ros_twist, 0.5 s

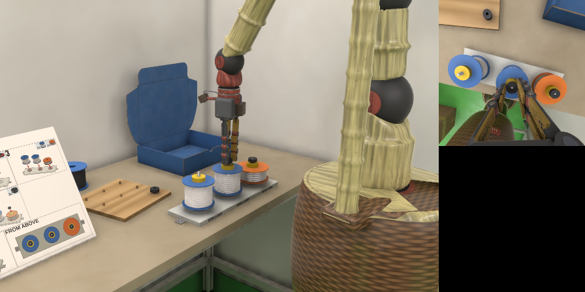R 487 40 139, 0 1 -100, 46 -89 -1, 26. Base. Camera -512 947 596, 72 -63 -30, -66 -76 1

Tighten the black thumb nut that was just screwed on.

twist: {linear: {x: 0.000, y: -0.001, z: -0.001}, angular: {x: 0.00, y: 0.00, z: -0.01}}
gripper: {position: 0.038}
cmd_vel: {linear: {x: 0.000, y: 0.000}, angular: {z: 0.000}}
